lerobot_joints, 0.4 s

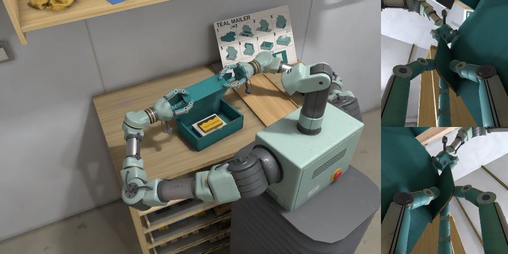R joints 58 47 -52 96 -49 59 59, 514 -81 201, 3 100 0, -57 2 82, 23, tips 0 -18 147, 19 11 146, -16 9 147. L joints 56 44 -46 91 -55 70 56, 519 94 200, -2 -100 0, 57 -2 -82, 23, tips 0 18 146, 19 -11 146, -16 -10 147. Torso joints 305. Base. Camera -399 680 1061, 61 -40 -68, -58 -81 -5
{"right_j1.pos": 57.9, "right_j2.pos": 47.0, "right_j3.pos": -52.1, "right_j4.pos": 96.2, "right_j5.pos": -48.8, "right_j6.pos": 59.1, "right_j7.pos": 58.5, "right_grip.pos": 16, "right_thumb_x.pos": 0.0, "right_thumb_y.pos": -17.9, "right_thumb_z.pos": 146.7, "right_index_x.pos": 18.5, "right_index_y.pos": 10.9, "right_index_z.pos": 146.1, "right_middle_x.pos": -16.1, "right_middle_y.pos": 9.2, "right_middle_z.pos": 146.7, "left_j1.pos": 55.6, "left_j2.pos": 44.2, "left_j3.pos": -45.8, "left_j4.pos": 91.0, "left_j5.pos": -54.5, "left_j6.pos": 69.8, "left_j7.pos": 56.1, "left_grip.pos": 16, "left_thumb_x.pos": 0.0, "left_thumb_y.pos": 18.1, "left_thumb_z.pos": 146.4, "left_index_x.pos": 18.6, "left_index_y.pos": -11.3, "left_index_z.pos": 146.4, "left_middle_x.pos": -15.8, "left_middle_y.pos": -9.7, "left_middle_z.pos": 146.7, "t1.pos": 305.2, "forward.pos": 0.0, "left.pos": 0.0, "turn_left.pos": 0.0}

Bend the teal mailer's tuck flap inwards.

{"right_j1.pos": 57.5, "right_j2.pos": 50.3, "right_j3.pos": -50.6, "right_j4.pos": 93.0, "right_j5.pos": -48.0, "right_j6.pos": 66.7, "right_j7.pos": 52.8, "right_grip.pos": 20, "right_thumb_x.pos": 0.0, "right_thumb_y.pos": -22.4, "right_thumb_z.pos": 146.5, "right_index_x.pos": 19.9, "right_index_y.pos": 11.1, "right_index_z.pos": 146.2, "right_middle_x.pos": -19.5, "right_middle_y.pos": 11.0, "right_middle_z.pos": 146.5, "left_j1.pos": 56.1, "left_j2.pos": 47.2, "left_j3.pos": -45.0, "left_j4.pos": 87.0, "left_j5.pos": -54.2, "left_j6.pos": 77.2, "left_j7.pos": 50.3, "left_grip.pos": 20, "left_thumb_x.pos": 0.0, "left_thumb_y.pos": 22.6, "left_thumb_z.pos": 146.7, "left_index_x.pos": 19.3, "left_index_y.pos": -10.7, "left_index_z.pos": 146.6, "left_middle_x.pos": -19.7, "left_middle_y.pos": -11.3, "left_middle_z.pos": 147.1, "t1.pos": 305.1, "forward.pos": -0.2, "left.pos": 0.3, "turn_left.pos": 0.0}
